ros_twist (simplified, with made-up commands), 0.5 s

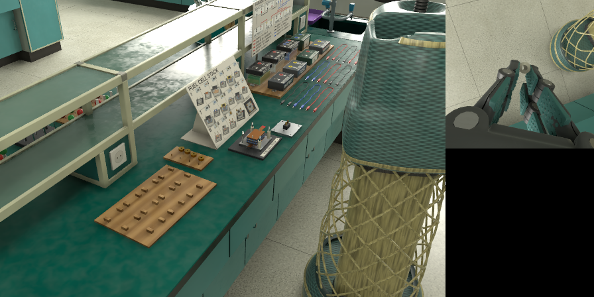R 769 -216 987, -30 -23 -93, -62 79 1, 13. Base. Camera -1697 334 1934, 83 17 -53, 20 -98 0

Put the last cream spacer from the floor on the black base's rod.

twist: {linear: {x: 0.000, y: 0.002, z: 0.000}, angular: {x: 0.00, y: 0.00, z: 0.00}}
gripper: {position: 0.009}
cmd_vel: {linear: {x: -0.038, y: -0.002}, angular: {z: 0.255}}
